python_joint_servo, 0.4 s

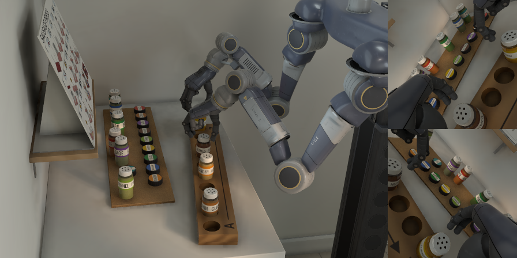R joints 62 24 -43 121 36 -101 -16, 416 -274 971, -1 -1 -100, 95 30 -1, 52, tips 15 12 125, 24 79 126, 6 79 126, -10 42 57, -22 41 53. L joints -10 35 -36 102 11 -93 19, 441 -78 971, 1 0 -100, -83 56 -1, 53, tips 15 -13 124, 24 -80 126, 6 -80 126, -10 -42 58, -22 -41 53. Torso joints 611. Base. Camera 759 1364 1772, -17 -87 -47, -98 18 3
right.servo_j([1.088, 0.415, -0.749, 2.107, 0.632, -1.768, -0.275])
right.gripper.move(0.052)
right.move_thumb(0.015, 0.012, 0.125)
right.move_index(0.024, 0.079, 0.126)
right.move_middle(0.006, 0.079, 0.126)
right.move_ring(-0.010, 0.042, 0.057)
right.move_little(-0.022, 0.041, 0.053)
left.servo_j([-0.179, 0.616, -0.630, 1.775, 0.198, -1.630, 0.324])
left.gripper.move(0.053)
left.move_thumb(0.015, -0.013, 0.124)
left.move_index(0.024, -0.080, 0.126)
left.move_middle(0.006, -0.080, 0.126)
left.move_ring(-0.010, -0.042, 0.058)
left.move_little(-0.022, -0.041, 0.053)
torso.move(0.611)
base.move(0.000, 0.000, 0.000)

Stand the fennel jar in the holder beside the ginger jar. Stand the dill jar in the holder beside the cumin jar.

right.servo_j([1.015, 0.650, -0.652, 1.847, 0.734, -1.707, -0.283])
right.gripper.move(0.058)
right.move_thumb(0.015, 0.010, 0.125)
right.move_index(0.024, 0.083, 0.125)
right.move_middle(0.006, 0.083, 0.126)
right.move_ring(-0.010, 0.041, 0.063)
right.move_little(-0.022, 0.040, 0.058)
left.servo_j([-0.092, 0.704, -0.550, 1.691, 0.293, -1.628, 0.205])
left.gripper.move(0.057)
left.move_thumb(0.015, -0.011, 0.124)
left.move_index(0.024, -0.084, 0.125)
left.move_middle(0.006, -0.083, 0.126)
left.move_ring(-0.010, -0.041, 0.064)
left.move_little(-0.022, -0.040, 0.058)
